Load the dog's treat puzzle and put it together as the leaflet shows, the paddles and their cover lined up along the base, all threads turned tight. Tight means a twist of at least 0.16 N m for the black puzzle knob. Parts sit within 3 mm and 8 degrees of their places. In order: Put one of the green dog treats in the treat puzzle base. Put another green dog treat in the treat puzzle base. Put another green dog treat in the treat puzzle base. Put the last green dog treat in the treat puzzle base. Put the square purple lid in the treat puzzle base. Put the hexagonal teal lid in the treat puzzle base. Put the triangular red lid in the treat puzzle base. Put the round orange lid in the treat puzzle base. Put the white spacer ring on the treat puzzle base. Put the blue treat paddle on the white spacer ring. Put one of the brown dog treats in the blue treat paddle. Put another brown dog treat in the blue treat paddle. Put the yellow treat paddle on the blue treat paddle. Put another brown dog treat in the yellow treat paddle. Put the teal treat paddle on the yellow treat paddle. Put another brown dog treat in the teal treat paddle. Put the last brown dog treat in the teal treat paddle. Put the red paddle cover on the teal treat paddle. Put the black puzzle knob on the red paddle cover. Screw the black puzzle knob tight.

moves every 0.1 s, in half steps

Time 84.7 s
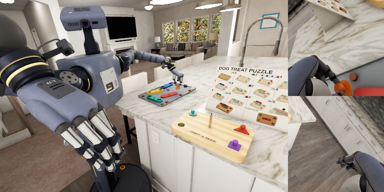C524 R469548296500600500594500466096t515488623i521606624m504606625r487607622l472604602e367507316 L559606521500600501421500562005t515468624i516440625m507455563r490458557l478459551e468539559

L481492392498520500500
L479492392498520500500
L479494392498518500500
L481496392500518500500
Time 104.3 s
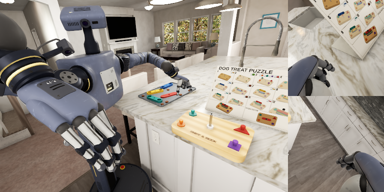C524 R469548296500600500594500466096t515488623i521606624m504606625r487607622l472604602e367507316 L558600471507598480405500470061t515505625i515401625m507457574r490460566l479460559e502546546

L481500611500488500500
L483500609500488500500
L483502609502488502500
L483504609500488502500e402476527
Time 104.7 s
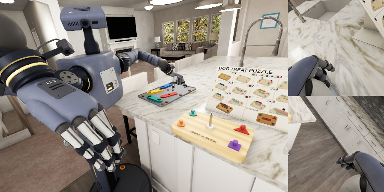C524 R469548296500600500594500466096t515488623i521606624m504606625r487607622l472604602e367507316 L554600495508598481408500462061t515505625i515401625m507457574r490460566l479460559e480539556

L481504611500488500500
L483502611500486498500
L481504611500486500500
L481508611500488500500e426478501
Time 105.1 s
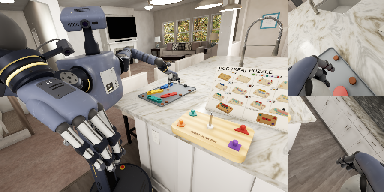C524 R468548296500600500594500466096t515488623i521606624m504606625r487607622l472604602e367507316 L550601519510598481412500453061t515505625i515401625m507457574r490460566l479460559e460533559

L483508609500488500500e436484498
L483508609500488500500e448484495
L481512611502488500500e458484493
L483512611502488500500e468482494
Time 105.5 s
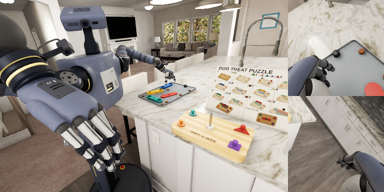C524 R469548296500600500594500466096t515488623i521606624m504606625r487607622l472604602e367507316 L547603543512598482416500445061t515505625i515401625m507457574r490460566l479460559e448529558

L483514609500488500500e478486495
L481518607500488500500e482494497
L484522595500488500500e494494498
L487524579502490500500e504498500
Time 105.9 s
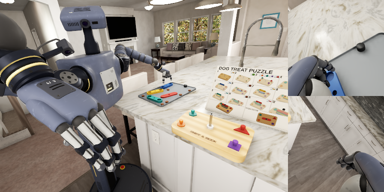C524 R468548296500600500594500466096t515488623i521606624m504606625r487607622l472604602e367507316 L543608565513598483421500438061t515505625i515401625m507457574r490460566l479460559e444527558

L492526554502494500500
L496524530
L497516512500498500500
hold
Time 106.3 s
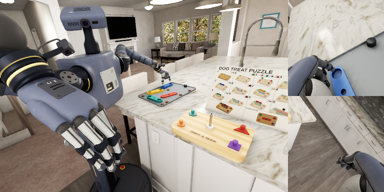C524 R469548296500600500594500466096t515488623i521606624m504606625r487607622l472604602e367507316 L542612571513598483423500437061t515505625i515401625m507457574r490460566l479460559e446528558

hold
hold
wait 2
L500498500
hold
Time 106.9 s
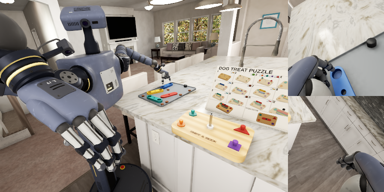C524 R469548296500600500594500466096t515488623i521606624m504606625r487607622l472604602e367507316 L542611571513598484423500436061t515505625i515401625m507457574r490460566l479460559e446528558

hold
hold
L500522500
L500542500
L500544500
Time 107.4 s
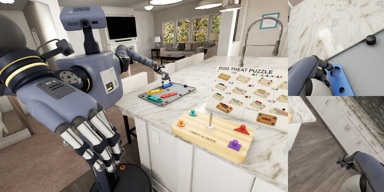C524 R468548296500600500594500466096t515488623i521606624m504606625r487607622l472604602e367507316 L542616571513598484423500436061t515505625i515401625m507457574r490460566l479460559e447529558

L500536500t500497500i500504500
L500520500t500490500i500511500
L500508500t500496501i500505501m500500499
Lt500500499i500501500m499500500
